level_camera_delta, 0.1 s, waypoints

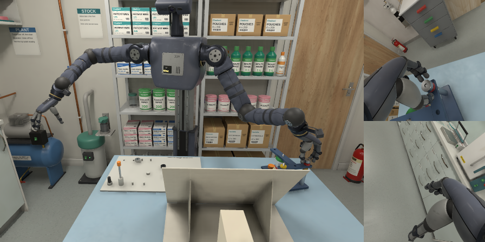R -676 430 1024, 0 100 0, -70 0 -71, 96, tips 15 -12 123, 21 106 124, 4 106 125, -13 107 122, -28 104 102. L 529 475 781, 0 100 0, -95 0 -31, 33, tips 15 -23 124, 24 -71 125, 6 -71 125, -10 -40 66, -21 -39 60. Base. Camera 615, 0 37 93, 100 -1 0

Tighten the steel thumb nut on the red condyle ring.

R500500500499500500500t500500500 L500502500500501500499t500500500i500501500m500501500r500500500l500500499 B500500500
